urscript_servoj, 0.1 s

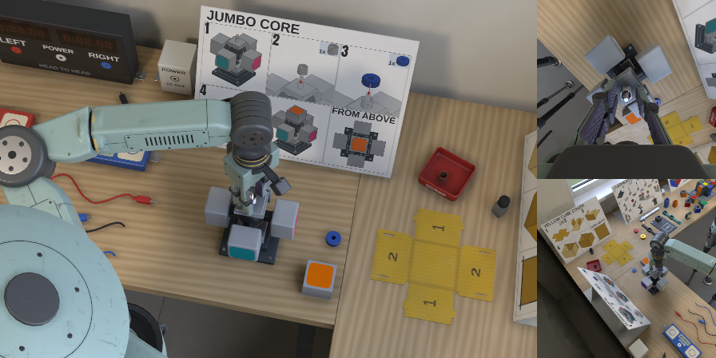R joints -68 110 76 119 65 92 51, 619 27 909, 0 0 -100, 97 -25 0, 30. Torso joints 578. Base. Camera 6 -380 2278, 42 25 -87, 54 -84 1
servoj([-1.1922, 1.9226, 1.3243, 2.0806, 1.1418, 1.6016, 0.8876])
rq_move(191)
set_torso([0.578])
set_base([0.000, 0.000, 0.0000])

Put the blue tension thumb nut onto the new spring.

rq_move(178)
